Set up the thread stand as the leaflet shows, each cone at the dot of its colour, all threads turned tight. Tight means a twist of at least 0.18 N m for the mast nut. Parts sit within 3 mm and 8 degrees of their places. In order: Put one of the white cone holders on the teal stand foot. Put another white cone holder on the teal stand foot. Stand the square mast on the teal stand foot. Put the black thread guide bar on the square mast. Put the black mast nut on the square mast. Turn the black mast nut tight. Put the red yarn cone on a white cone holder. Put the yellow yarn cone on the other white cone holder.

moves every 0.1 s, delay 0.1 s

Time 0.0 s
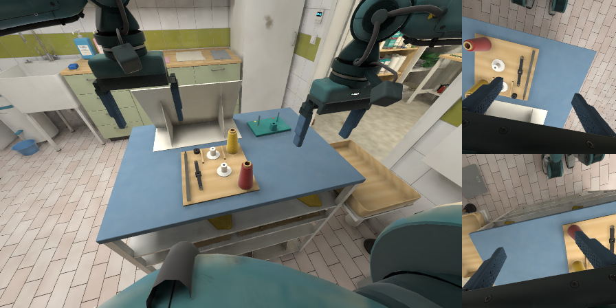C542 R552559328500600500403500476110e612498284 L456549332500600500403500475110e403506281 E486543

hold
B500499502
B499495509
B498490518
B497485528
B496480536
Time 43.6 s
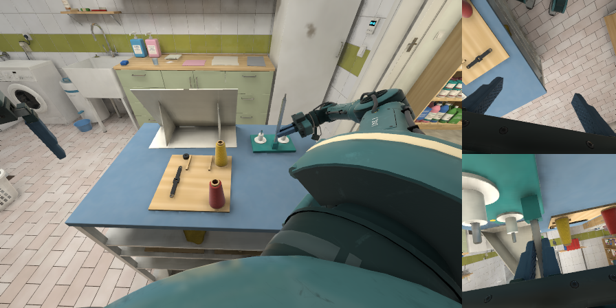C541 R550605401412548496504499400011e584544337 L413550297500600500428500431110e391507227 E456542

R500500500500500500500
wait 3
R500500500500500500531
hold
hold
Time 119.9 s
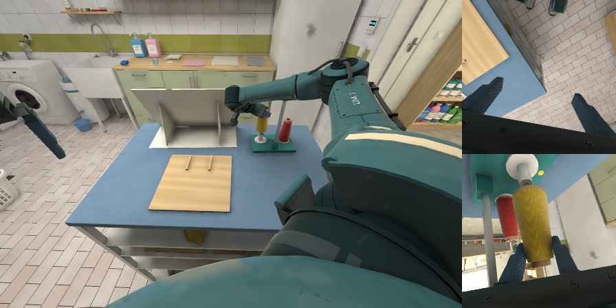C541 R536586417564553556434500575040e562531349 L412549297500600500428500431110e391506227 E456542

R496495497505500494500
R498497498
hold
hold
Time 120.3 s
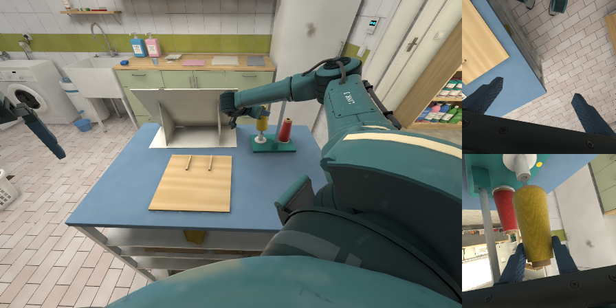C541 R535584415567544560433500575040e560531349 L412550297500600500428500431110e391506227 E456542

R500505500500500499500
R500510500
R499514499500500499500
R499515499
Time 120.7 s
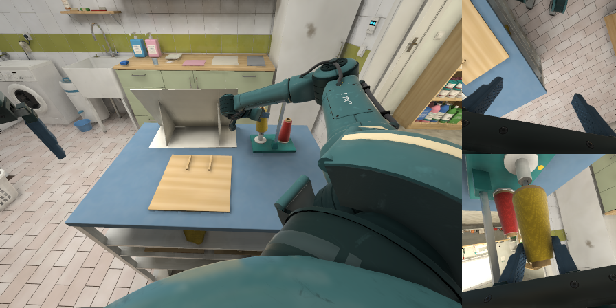C541 R535587415568543560433501575040e559532350 L412550297500600500428500431110e391507227 E456542

R499513499
R500511499
R499507499
R500505500
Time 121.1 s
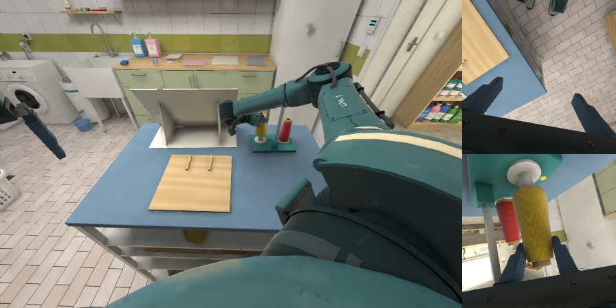C541 R535592415568543560434501575040e557534350 L412550297500600500428500431110e391507227 E456542

R501502501
R502501502
R502500502
R503500502
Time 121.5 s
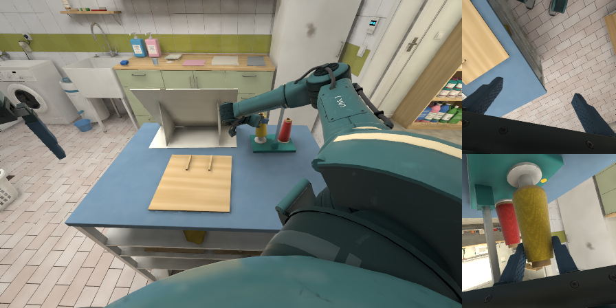C541 R535593415568543560433501575040e557534350 L412550297500600500428500431110e391507227 E456542

R503500503499500502500
R504501504497500504500
R503502504495500506500
R503502503495500506500
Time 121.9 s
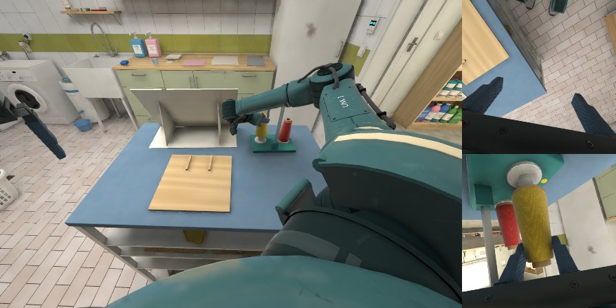C541 R536593417566548558434501575040e558534350 L412550297500600500428500431110e391507227 E456542

R502502502496500505500
R501503501498500503500e502497499
R500504500499500502500
R499505500
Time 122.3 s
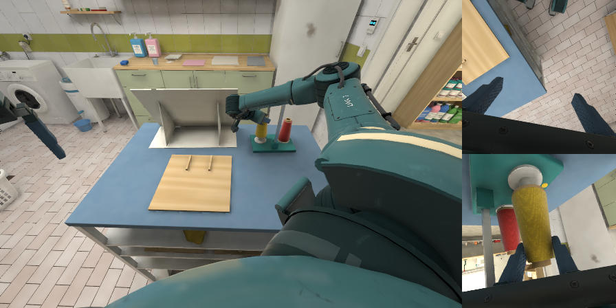C541 R537594417563554555434501575040e560533349 L412549297500600500428500431110e391506227 E456542

R499504500
hold
hold
hold
R499506500
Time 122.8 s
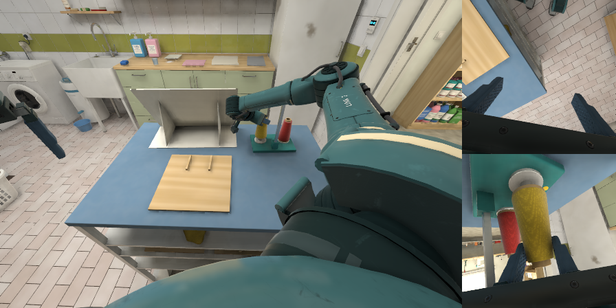C541 R537596417563555555434501575040e560533349 L412549297500600500428500431110e391506227 E456542

R499512500
R499514500
R499511500
R499506500
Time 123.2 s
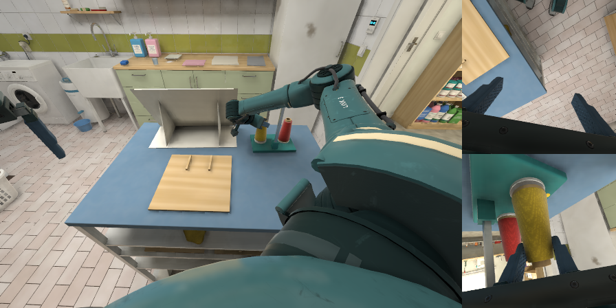C541 R537600417563555555434501575040e559535350 L412549297500600500428500431110e391506227 E456542

hold
hold
R499501500500500501522
hold
hold
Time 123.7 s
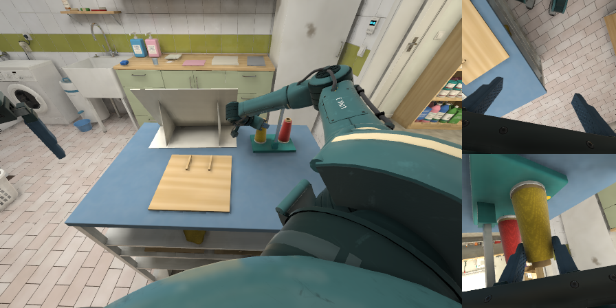C541 R537601417563555555434501575040e558535350 L412549297500600500428500431110e391506227 E456542

hold
hold
R501500500
hold
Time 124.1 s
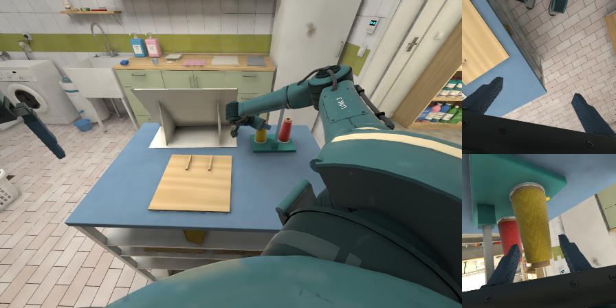C541 R537601417563555555434501575062e558535350 L412549297500600500428500431110e391506227 E456542

hold
R497497498
R493493494
R486487486
R479480478
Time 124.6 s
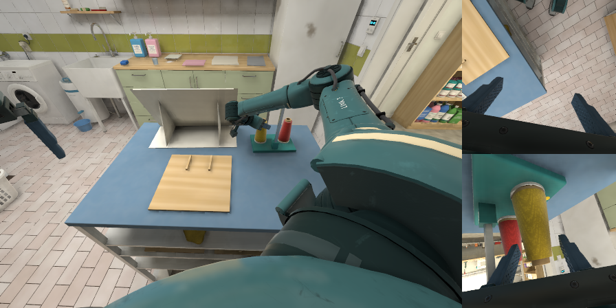C541 R536600417563555555434501575062e558535350 L412549297500600500428500431110e391506227 E456542

R474475470
R472472462
R474472460
R477475464500500499500
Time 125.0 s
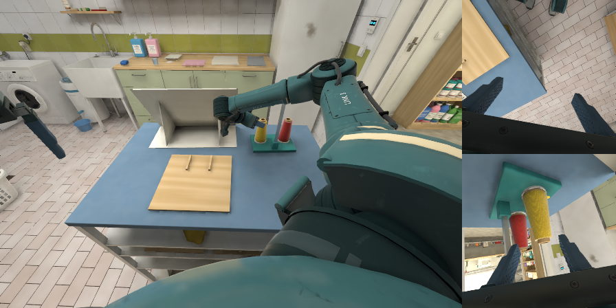C541 R526590404562555555433500575062e558531350 L412549297500600500428500431110e391506227 E456542

R482480472
R488486480
R493492488
R497497495
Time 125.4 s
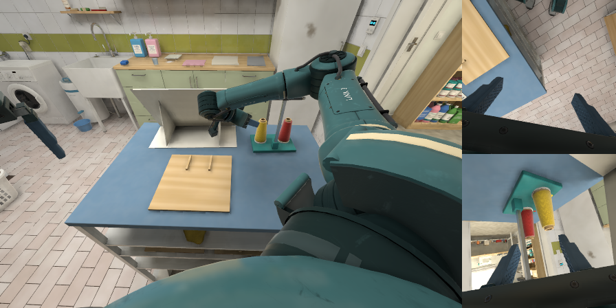C541 R518581392562555556433500574062e555528350 L412549297500600500428500431110e391506227 E456542

hold
hold
hold
hold
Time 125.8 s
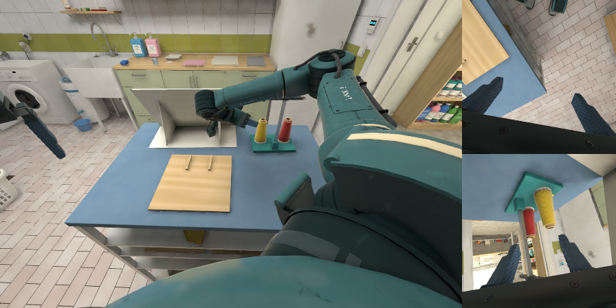C541 R517581391563555555433501575062e555528350 L412549297500600500428500431110e391506227 E456542

hold
hold
hold
hold
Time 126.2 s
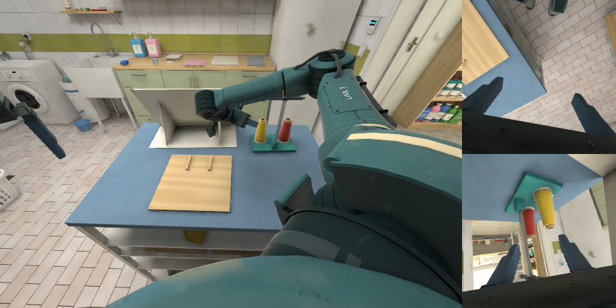C541 R517581391563555555434501575062e554528350 L412549297500600500428500431110e391506227 E456542

hold
hold
hold
hold
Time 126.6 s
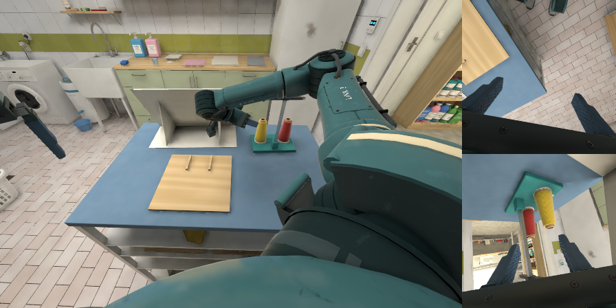C541 R517581391563555555434501575062e554528350 L412549297500600500428500431110e391506227 E456542

done
